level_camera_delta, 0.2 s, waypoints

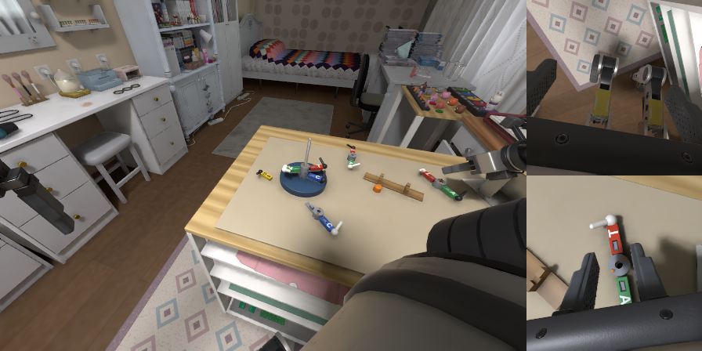R 555 360 437, -14 77 62, 98 0 22, 33. L -308 213 114, 0 100 0, 82 0 57, 110. Base. Head -34 41. Camera 442, 0 66 75, 100 0 0

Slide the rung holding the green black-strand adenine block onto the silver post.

R500500500502500500500 L500501500 B500500500 E501500
